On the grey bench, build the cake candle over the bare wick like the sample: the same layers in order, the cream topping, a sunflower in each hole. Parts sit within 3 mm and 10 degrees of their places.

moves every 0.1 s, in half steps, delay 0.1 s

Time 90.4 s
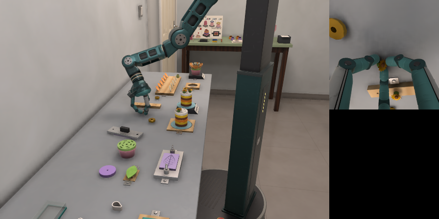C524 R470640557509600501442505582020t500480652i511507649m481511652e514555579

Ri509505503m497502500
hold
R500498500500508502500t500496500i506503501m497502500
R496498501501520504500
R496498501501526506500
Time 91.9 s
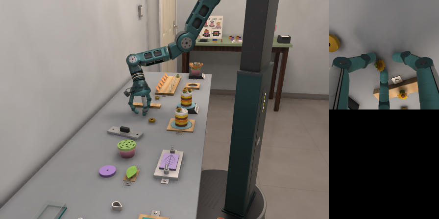C524 R468639557504600500462502592034t500475652i521512652m478513652e521559580

Rt500503499i496497498m505497498
Rt500506497i493496496m509495496
Rt500508496i490494495m510494495
hold
Rt500508497m509495496
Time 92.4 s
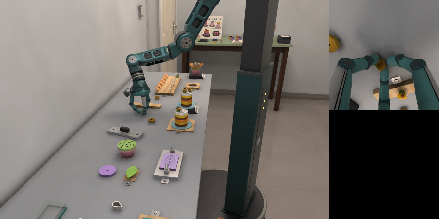C524 R468639557504600500462502592019t500480652i511506649m483510652e521559580

hold
hold
hold
R500496500
R500488500
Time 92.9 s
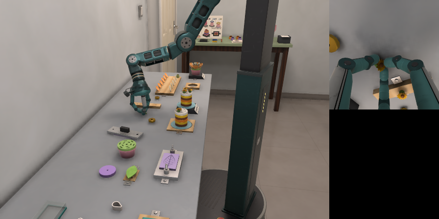C524 R468639557503600500462502592015t500481652i507504647m483510652e521559580

R502482500501500504500
R504480501502500510500
R504478501503500522500
R508478498505500536500
R510478498507500546500
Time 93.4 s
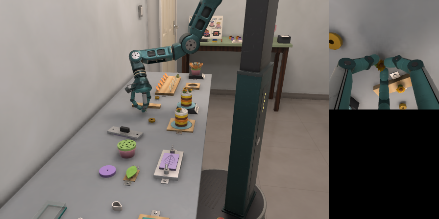C524 R468635557495600501462497592015t500481652i507504647m483510652e528563581

R512478497506500552500
R510478500507500556500
R508480500507500556500
R508480498507498554500
R508480498507498554500
